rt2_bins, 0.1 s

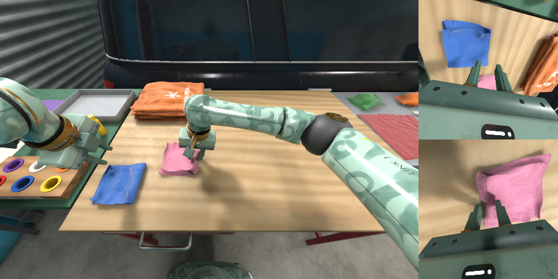R 490 50 825, 0 13 -99, 0 99 13, 30. L 421 292 933, 31 0 -95, 95 -9 31, 30. Base. Head 0 49. Camera 197 0 1251, 66 0 -75, 0 -100 0

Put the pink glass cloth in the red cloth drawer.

0 128 130 133 125 128 128 148 128 128 128 128 128 128 185 128 128 128 128 128
